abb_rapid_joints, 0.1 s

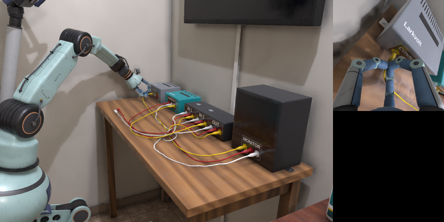R joints -42 33 75 -60 44 155, 624 366 33, 67 -6 -74, 13 -97 20, 0, tips 0 -9 133, 6 2 131, -5 7 135. Torso joints 24. Base. Camera 45 -1046 436, 42 85 -31, 90 -44 1
MoveAbsJ [-41.6,32.6,75.3,-59.6,43.9,154.6], vmax, fine, tool0;
g_MoveTo 0.0;
Set_thumb [0.0,-8.6,132.8];
Set_index [5.7,2.4,131.0];
Set_middle [-5.0,7.2,135.2];
Set_torso [24.2];
Set_base [0.0,0.0,0.0];

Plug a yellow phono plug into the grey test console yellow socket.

MoveAbsJ [-41.4,33.4,74.5,-61.9,43.6,156.3], vmax, fine, tool0;
g_MoveTo 22.2;
Set_thumb [0.0,12.3,114.5];
Set_index [-18.2,-10.6,105.5];
Set_middle [21.2,-11.9,101.7];
Set_base [0.2,0.0,0.0];
